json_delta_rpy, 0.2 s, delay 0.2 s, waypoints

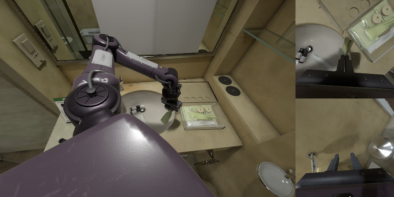R 297 -256 887, 77 -28 -57, -61 -4 -79, 36. L 429 298 899, 28 2 -96, 26 -96 6, 3. Base. Head 57 52. Camera 93 64 1496, 33 51 -79, 84 -55 0

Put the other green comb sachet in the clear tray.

{"right": {"position": {"x": 0.2, "y": 0.0, "z": 0.2}, "rotation": {"roll": 0.1, "pitch": 0.0, "yaw": 0.0}}, "left": {"position": {"x": 50.7, "y": -55.9, "z": 27.3}, "rotation": {"roll": 1.1, "pitch": -3.4, "yaw": -17.2}, "grip": 0.06}, "base": {"forward": 0.2, "left": 0.3, "turn_left": 0.0}}
